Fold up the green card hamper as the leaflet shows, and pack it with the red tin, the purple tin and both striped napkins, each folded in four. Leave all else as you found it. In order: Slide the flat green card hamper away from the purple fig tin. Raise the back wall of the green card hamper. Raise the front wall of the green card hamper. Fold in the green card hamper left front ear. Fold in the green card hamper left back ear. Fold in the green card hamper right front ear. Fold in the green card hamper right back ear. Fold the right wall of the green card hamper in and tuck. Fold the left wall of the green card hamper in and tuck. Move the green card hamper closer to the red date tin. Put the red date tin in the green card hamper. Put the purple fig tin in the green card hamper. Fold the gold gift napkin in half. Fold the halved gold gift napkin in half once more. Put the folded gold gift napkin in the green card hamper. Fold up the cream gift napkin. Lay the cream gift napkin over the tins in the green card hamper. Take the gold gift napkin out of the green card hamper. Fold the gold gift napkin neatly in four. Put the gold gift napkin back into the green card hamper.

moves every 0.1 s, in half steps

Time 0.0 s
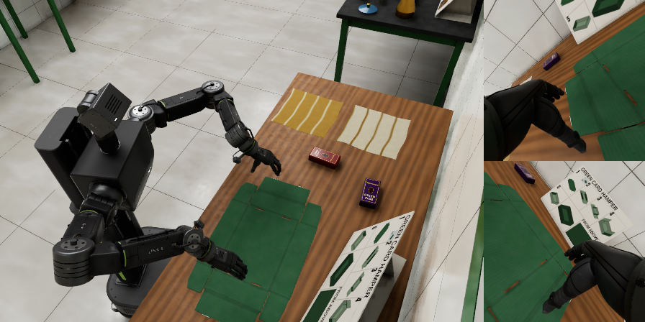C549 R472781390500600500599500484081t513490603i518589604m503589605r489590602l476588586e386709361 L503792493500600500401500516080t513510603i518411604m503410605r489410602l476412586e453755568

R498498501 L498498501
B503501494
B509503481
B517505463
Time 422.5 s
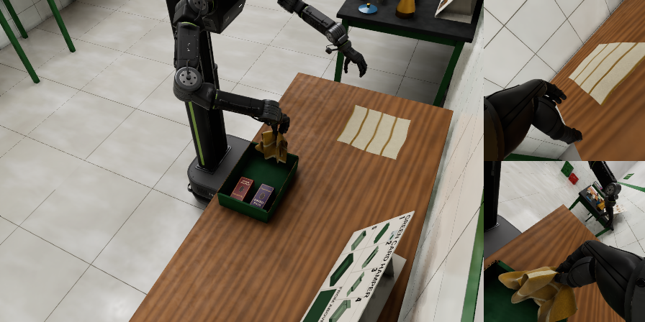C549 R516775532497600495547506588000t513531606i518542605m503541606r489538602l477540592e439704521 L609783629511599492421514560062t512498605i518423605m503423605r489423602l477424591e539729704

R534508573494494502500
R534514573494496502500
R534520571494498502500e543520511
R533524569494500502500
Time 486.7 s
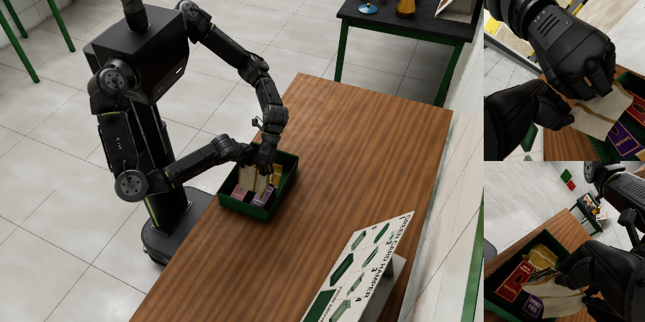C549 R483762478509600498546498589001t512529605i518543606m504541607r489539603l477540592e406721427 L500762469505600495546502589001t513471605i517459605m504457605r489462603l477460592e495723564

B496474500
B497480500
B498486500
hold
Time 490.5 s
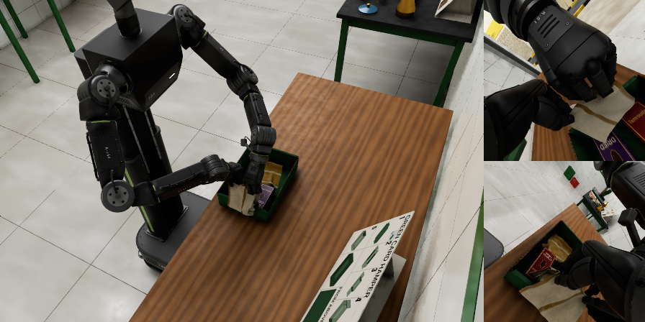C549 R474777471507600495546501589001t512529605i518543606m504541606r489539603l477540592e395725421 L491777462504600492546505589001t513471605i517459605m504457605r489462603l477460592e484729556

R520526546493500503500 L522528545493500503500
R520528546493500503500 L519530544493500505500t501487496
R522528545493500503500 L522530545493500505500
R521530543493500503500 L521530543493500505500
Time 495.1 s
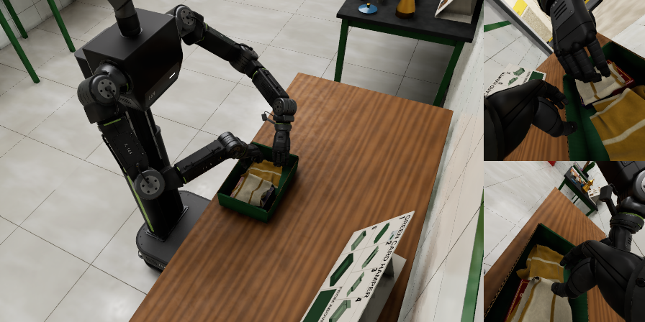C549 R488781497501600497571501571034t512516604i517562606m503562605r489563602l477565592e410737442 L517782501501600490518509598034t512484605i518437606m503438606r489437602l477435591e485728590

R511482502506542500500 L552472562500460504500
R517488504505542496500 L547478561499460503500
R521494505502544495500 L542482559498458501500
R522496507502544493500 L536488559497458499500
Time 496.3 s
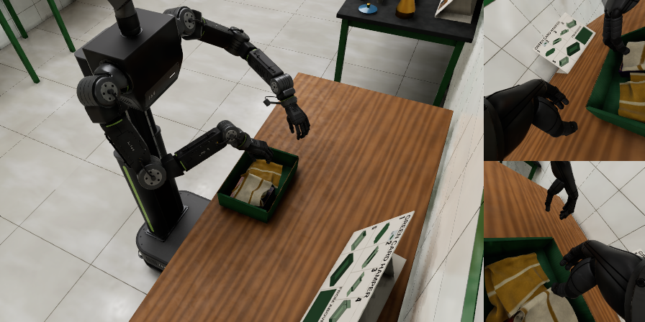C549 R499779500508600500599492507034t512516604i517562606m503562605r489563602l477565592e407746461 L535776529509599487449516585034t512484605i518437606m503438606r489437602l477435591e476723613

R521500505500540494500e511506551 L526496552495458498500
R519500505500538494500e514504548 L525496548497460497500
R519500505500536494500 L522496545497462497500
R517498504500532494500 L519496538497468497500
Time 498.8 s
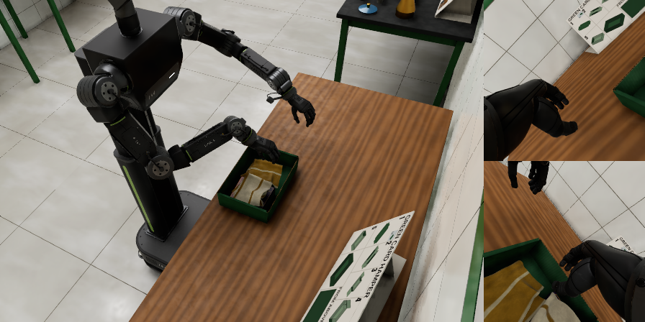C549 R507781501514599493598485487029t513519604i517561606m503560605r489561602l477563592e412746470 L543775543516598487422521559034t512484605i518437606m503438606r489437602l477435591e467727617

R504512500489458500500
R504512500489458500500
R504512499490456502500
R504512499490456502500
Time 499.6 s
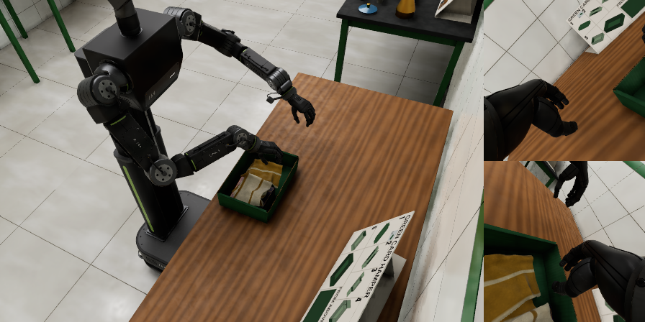C549 R509785502518598488593487535029t512519604i517561606m503560605r489561602l477563592e417741457 L543775543516598487422521559034t512484605i518437606m503438606r489437602l477435591e467727617

R504512500490456502500
R504512500490456502500
R504512499489456500500
R504512499489456500500
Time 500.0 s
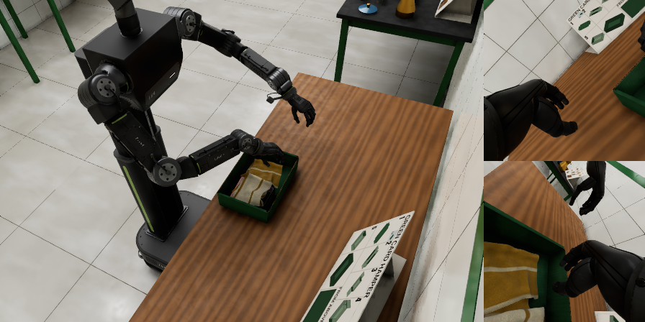C549 R510788502520597486582491557029t512519604i517561606m503560605r489561602l477563592e422736452 L543775543516598487422521559034t512484605i518437606m503438606r489437602l477435591e467727617

R504512500489456500500
R504514499489456500500
R506520498491458499500
R507530495492458497500
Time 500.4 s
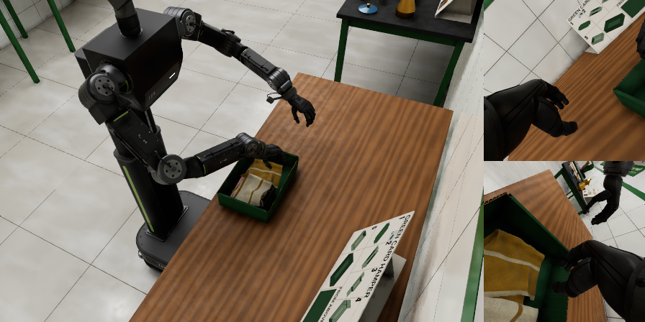C549 R511790502524596486566495575029t512519604i517561606m503560605r489561602l477563592e427731449 L543775543516598487422521559034t512484605i518437606m503438606r489437602l477435591e467727617

R509542495495458493500
R510554492496458491500
R511560489498460488500
R513562489498466488500
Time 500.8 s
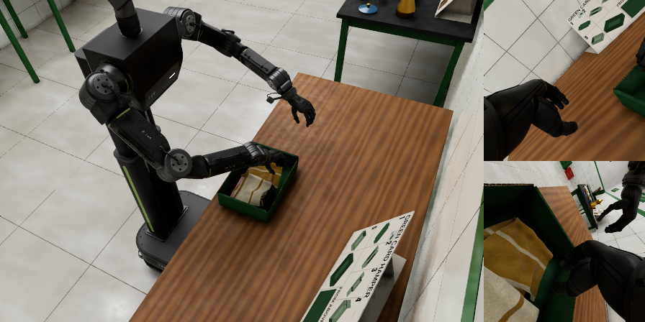C549 R513798501530595490546495589029t512519604i517561606m503560605r489561602l477563592e432728451 L543775543516598487422521559034t512484605i518437606m503438606r489437602l477435591e467727617

R509558490498476490500
R506554493
R503548497
R499542498
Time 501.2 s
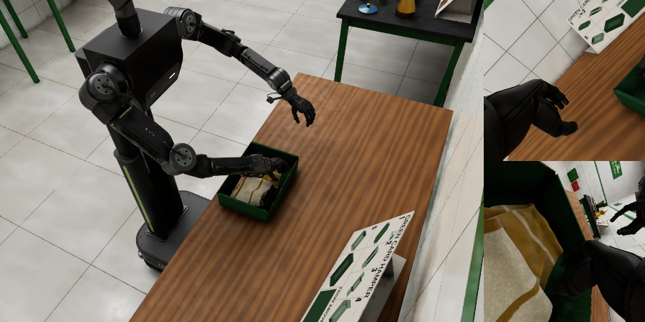C549 R516807500535593492537494593029t512519604i517561606m503560605r489561602l477563592e434730459 L543775543516598487422521559034t512484605i518437606m503438606r489437602l477435591e467727617

R497534499499498498500
R496524500
R496514500
hold
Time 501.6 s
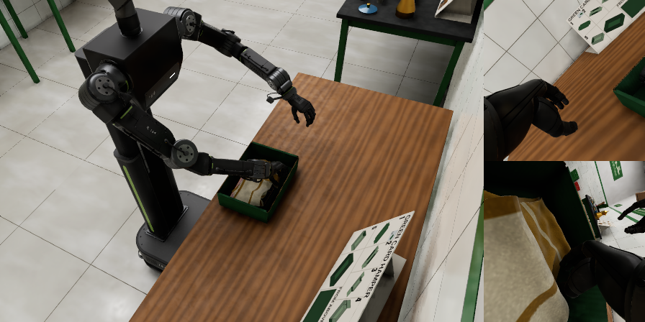C549 R516812500535593493536494593030t512518604i517561606m503560605r489561602l477563592e434731465 L543775543516598487422521559034t512484605i518437606m503438606r489437602l477435591e467727617

hold
hold
Rt501499501i501499500
Rt502499501
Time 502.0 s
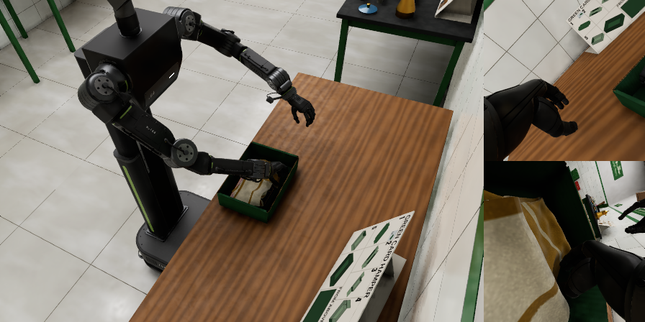C549 R516812500536593492536494593029t512519604i518561606m503560605r489561602l477563592e434731466 L542775543516598487422521559034t512484605i518437606m503438606r489437602l477435591e467727617

Rt501501501i500496500m500497500r500497500l500497500
R497504499502500499500t501505500i500494500m500495500r500495500l500495500
R497504499504500499500i500494500r500495500
Rt501506500i500493500m500495500r500495500l500495500
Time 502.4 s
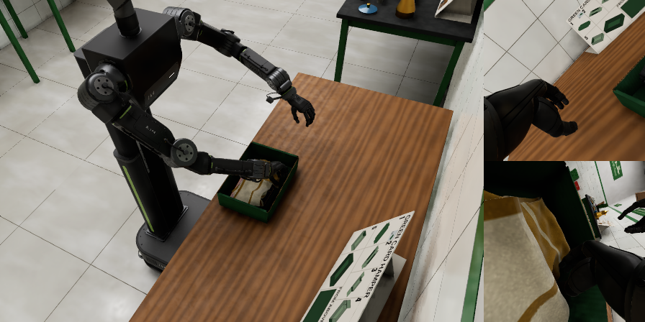C549 R516812500536593493536493593024t511520605i518557606m503556605r489556602l477558592e434731466 L542775543516598487422521559034t512484605i518437606m503438606r489437602l477435591e467727617

Rt501506500i500493499m500495500r500495500l500495500
Rt502506500i500492499m500495500r500495500l500495500
Rt502506500i500492499m500495500r500494500l500495500
Rt501507500i500493500m500495500r500494500l500495500
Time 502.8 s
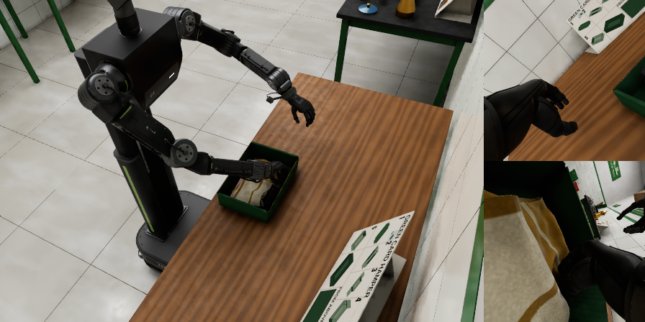C549 R516812500536593493536493593014t511524605i518551606m503549605r489549602l477552592e434731466 L542775543516598487422521559034t512484605i518437606m503438606r489437602l477435591e467727617

Rt501508499i500493499m500495500r500494500l500495500
Rt501507499i500492499m500495500r500494500l500494500
Rt501506500i500492499m500495500r500494500l500494500
Ri500492499m500495500r500494500l500494500 L497498499
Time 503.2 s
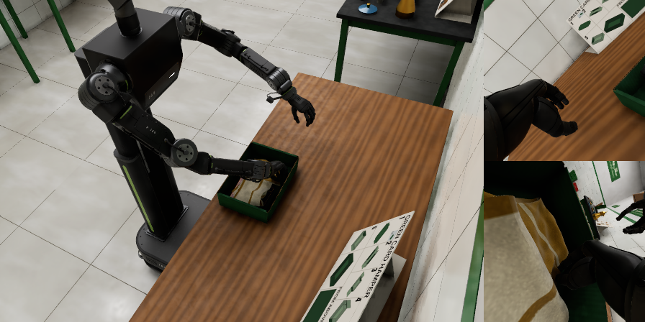C549 R516812501536593494536492593000t513533605i518547607m503543605r489542603l477545592e434732466 L543775543516598487422521559034t512484605i518437606m503438606r489437602l477435591e467727617

Rt500505500i500491498m500495500r500495499l500494500
Rt500506500m500495500
Rt500507499
hold
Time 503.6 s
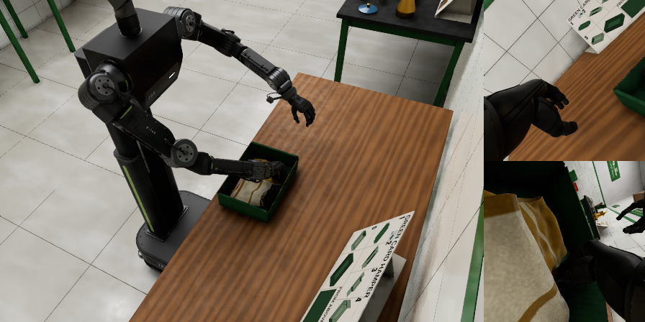C549 R516812501536593494536492593000t512534606i518544606m503539606r489538602l476540592e434732466 L542775543516598487422521559034t512484605i518437606m503438606r489437602l477435591e467727617

Rt501512497i499490497m501496498
Rt502516494i499488495m501495497
hold
Rt501515495
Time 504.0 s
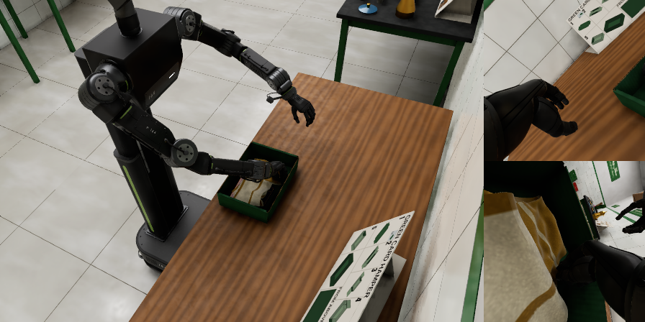C549 R516812501537593494536492593000t513536605i520544606m503538606r489538602l477539592e434731466 L543775543516598487422521559034t512484605i518437606m503438606r489437602l477435591e467727617

hold
hold
R492496497498500501500e502492484
R489486500496502501500
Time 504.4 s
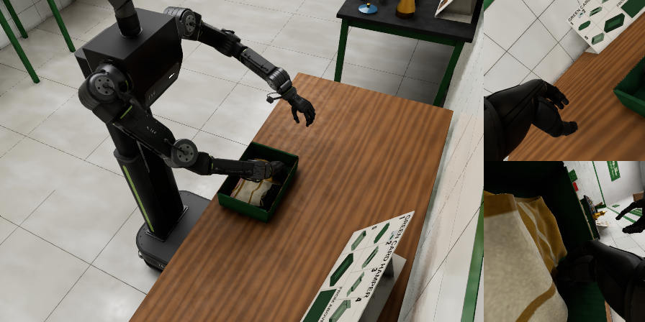C549 R516812500536593494536492593000t513537605i520544606m503538606r489538602l477539592e434731465 L543775543516598487422521559034t512484605i518437606m503438606r489437602l477435591e467727617

R489472504496502500500
R489458511496502500500
R487450516493502498500t501512496i497490496m500497498
R484448519493504498500t501511496
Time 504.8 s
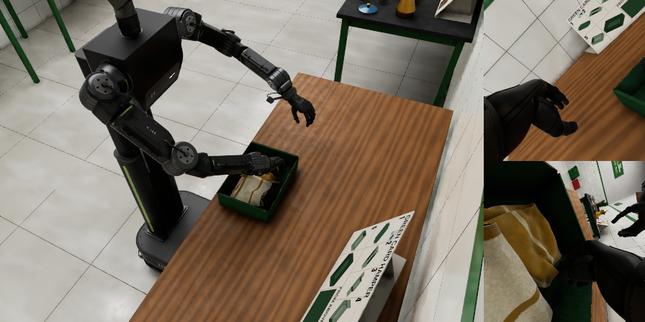C549 R515806502537592490538496593000t512537605i520544606m503538606r489538602l477539592e435728457 L543775543516598487422521559034t512484605i518437606m503438606r489437602l477435591e467727617

R484450521493504498500t501512496
R484452519496504500500t501513495i497489496
R486456518496504500500t502514495
R491460514496504500500t501511497i497491497
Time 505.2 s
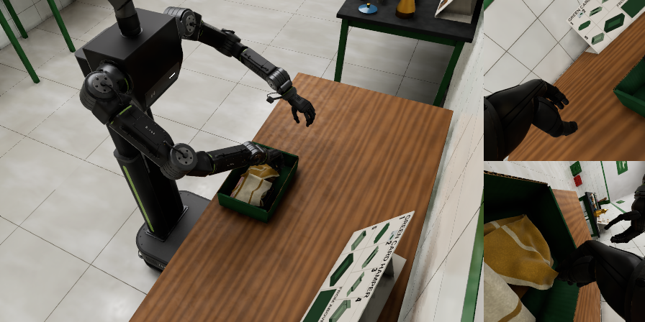C549 R513798505537592486539498592000t512537605i520542606m503538605r489538602l477539592e435724451 L543775543516598487422521559034t512484605i518437606m503438606r489437602l477435591e467727617

R492468512496504500500t501508497i497493497m501498499
R493474509
R494482507497502499500
Rt502509498
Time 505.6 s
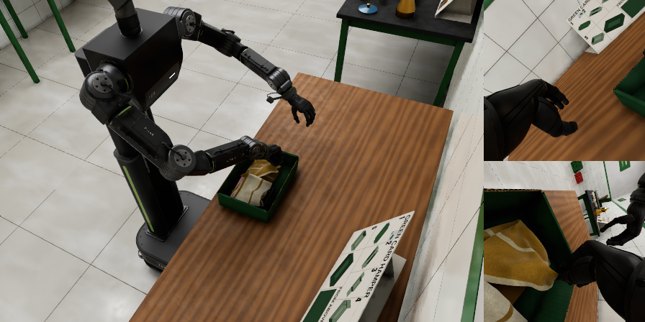C549 R513795506537591483541500591000t511535605i519542605m503539606r489538602l477539592e434724450 L543775543516598487422521559034t512484605i518437606m503438606r489437602l477435591e467727617

hold
hold
hold
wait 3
R494486502499500498500
